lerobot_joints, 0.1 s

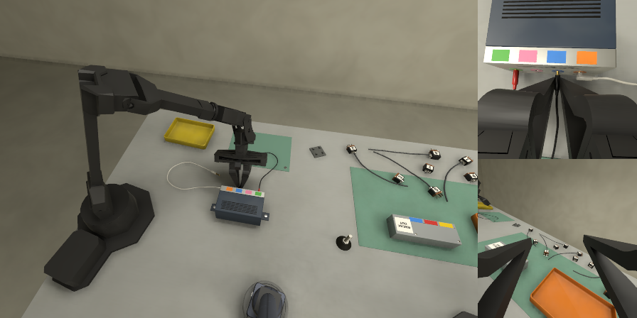R joints -69 -7 145 75 101 21, 297 -551 203, 78 63 -3, 60 -73 33, 66. L joints 41 21 105 28 72 38, 271 166 34, -46 -18 -87, -19 98 -10, 6. Camera -90 28 659, 57 23 -79, 37 -93 0
{"right_j1.pos": -69.3, "right_j2.pos": -7.3, "right_j3.pos": 145.0, "right_j4.pos": 75.2, "right_j5.pos": 100.9, "right_j6.pos": 21.0, "right_grip.pos": 100, "left_j1.pos": 41.3, "left_j2.pos": 20.8, "left_j3.pos": 104.8, "left_j4.pos": 27.6, "left_j5.pos": 71.6, "left_j6.pos": 37.8, "left_grip.pos": 8}

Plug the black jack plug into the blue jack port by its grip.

{"right_j1.pos": -69.3, "right_j2.pos": -7.3, "right_j3.pos": 145.0, "right_j4.pos": 75.2, "right_j5.pos": 100.9, "right_j6.pos": 21.0, "right_grip.pos": 100, "left_j1.pos": 41.6, "left_j2.pos": 20.8, "left_j3.pos": 104.9, "left_j4.pos": 27.8, "left_j5.pos": 71.9, "left_j6.pos": 37.8, "left_grip.pos": 0}
